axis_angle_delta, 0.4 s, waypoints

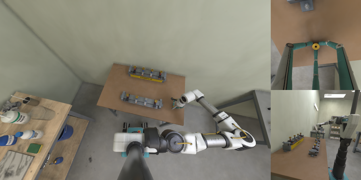R 328 -408 12, 0 0 -100, 63 -78 0, 27, tips 0 -20 200, 16 9 200, -18 10 199. Base. Camera 54 -10 1031, 41 1 -91, 2 -100 -1

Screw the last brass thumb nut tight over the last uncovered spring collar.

position: 0.0 0.0 0.6; rotation: 0.04 0.01 1.00 2.0; gripper: 0.8; thumb: 0.0 0.8 -0.2; index: -1.1 -0.6 -0.4; middle: 0.9 -0.5 -0.3
base: 0.0 0.0 0.0
